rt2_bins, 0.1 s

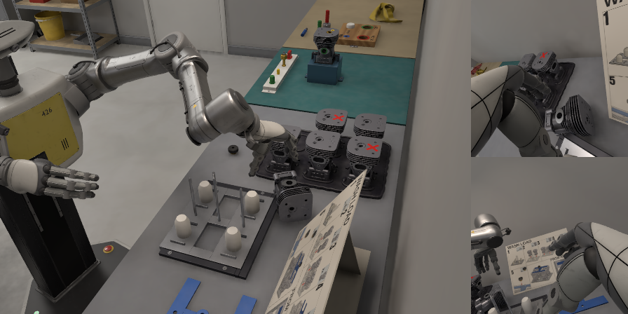R 510 -129 311, 43 76 -49, 90 -29 33, 104, tips 9 -10 133, 25 112 135, 7 113 135, -11 113 131. L 795 216 218, -5 7 -100, -42 -91 -4, 104, tips 9 10 133, 25 -112 135, 7 -113 135, -11 -113 131. Base. Camera 1228 -531 885, -48 65 -59, 83 55 -6

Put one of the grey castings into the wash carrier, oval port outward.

0 128 128 128 128 128 128 0 128 128 128 128 128 128 128 128 128 128 128 128 133 133 118 131 135 118 0 128 128 128 128 128 128 128 128 128 128 128 128 128 128 128
